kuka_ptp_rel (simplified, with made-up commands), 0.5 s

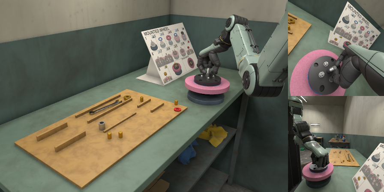R joints 37 30 86 18 -88 -31, 636 -317 102, -7 1 -100, 100 -3 -7, 0, tips 21 42 129, 24 67 131, 8 52 83, -13 49 74. Torso joints 693. Base. Camera -116 556 493, 75 -52 -41, -56 -83 0

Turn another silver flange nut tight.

PTP_REL {A1 0.07, A2 -0.10, A3 0.49, A4 0.02, A5 -0.33, A6 0.04}
SET_thumb({thumb_x 1.1, thumb_y 3.5, thumb_z -1.9})
SET_index({index_x 1.8, index_y -3.0, index_z -1.7})
SET_middle({middle_x 0.0, middle_y 0.0, middle_z -1.5})
SET_ring({ring_x 0.0, ring_y 0.0, ring_z -1.7})
